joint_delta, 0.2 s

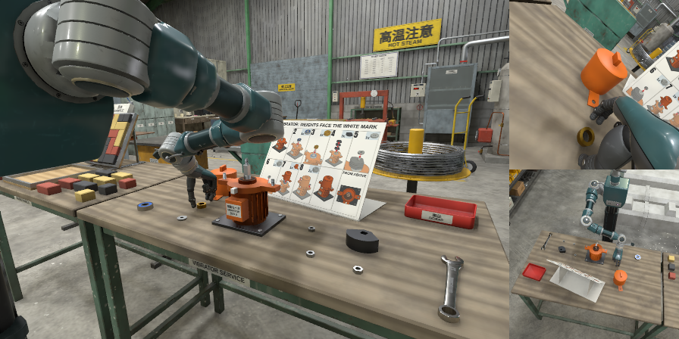R joints 73 3 -104 89 -146 79 -81, 510 160 875, 0 0 -100, 100 0 0, 58, tips 15 11 124, 24 83 125, 6 83 125, -10 40 64, -22 40 59. Torso joints 761. Base. Camera -140 -499 1190, 81 54 -23, 55 -83 -4

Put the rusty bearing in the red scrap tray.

R534521521548531529493511t500494500i500506500m500505500r500500501l500500500 B500500500
